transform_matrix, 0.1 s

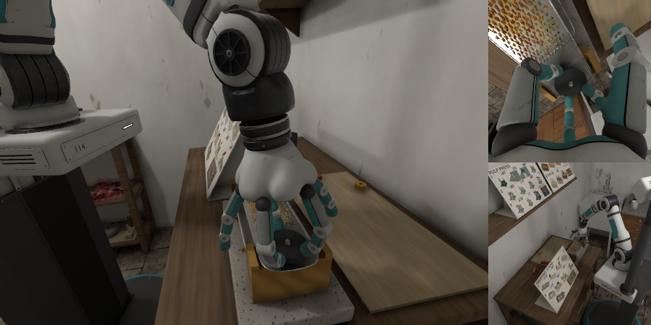R 589 -213 127, 16 -3 -99, 26 -96 7, 49, tips 0 -31 145, 90 -29 145, 19 25 146, -21 28 146, -89 -29 145. Base. Camera 560 -467 361, -9 91 -40, 100 8 -6
matrix: 0.951 0.260 0.165 0.589 0.268 -0.963 -0.028 -0.213 0.151 0.071 -0.986 0.127; gripper: 0.049; thumb: 0.000 -0.031 0.145; index: 0.090 -0.029 0.145; middle: 0.019 0.025 0.146; ring: -0.021 0.028 0.146; little: -0.089 -0.029 0.145
base: 0.000 0.000 0.000

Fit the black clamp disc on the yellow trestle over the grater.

matrix: 0.949 0.259 0.179 0.589 0.270 -0.962 -0.036 -0.213 0.163 0.082 -0.983 0.130; gripper: 0.034; thumb: 0.001 -0.023 0.141; index: 0.089 -0.029 0.145; middle: 0.011 0.017 0.141; ring: -0.014 0.022 0.143; little: -0.090 -0.029 0.145
